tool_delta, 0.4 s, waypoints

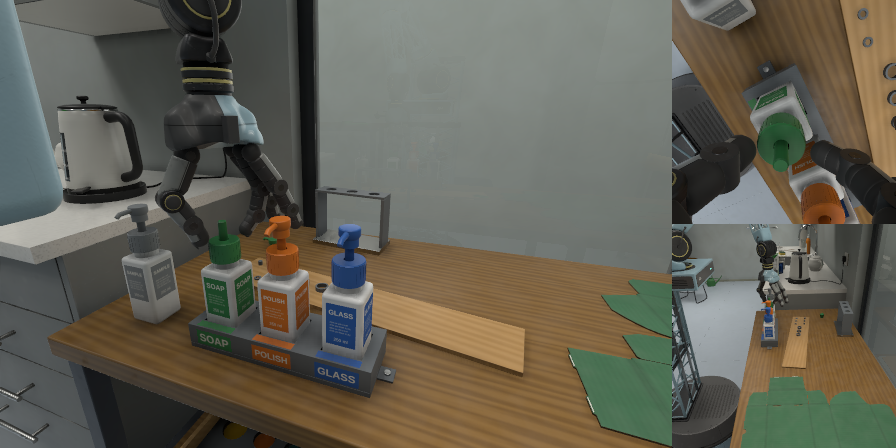R -159 156 449, 0 100 1, 77 0 64, 44, tips 0 -35 176, 30 96 176, 0 32 178, -30 100 174. Base. Camera 339, 0 32 95, 100 0 0

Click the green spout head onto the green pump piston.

R548538425501500495509t500496500i500527482m500505500r500523484 B500500500
